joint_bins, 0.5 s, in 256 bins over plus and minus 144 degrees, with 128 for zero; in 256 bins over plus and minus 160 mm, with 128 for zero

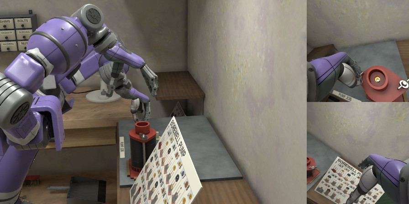R joints 35 121 51 115 117 -88 46, 378 -243 393, 0 0 -100, 100 0 0, 96, tips 15 -12 123, 21 106 124, 4 106 125, -13 107 122. L joints 152 34 -95 133 87 -100 133, 419 75 174, 0 -14 -99, -82 -57 8, 11, tips 15 -34 125, 24 -59 126, 6 -60 125, -10 -40 66. Torso joints 306. Base. Camera 344 -1233 707, 9 94 -33, 99 -10 -3

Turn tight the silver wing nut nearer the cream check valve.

128 128 128 128 128 128 128 255 128 128 128 128 128 128 128 128 128 128 128 128 127 131 129 131 124 131 119 0 130 115 123 126 135 125 127 134 124 128 128 124 128 128 128 128
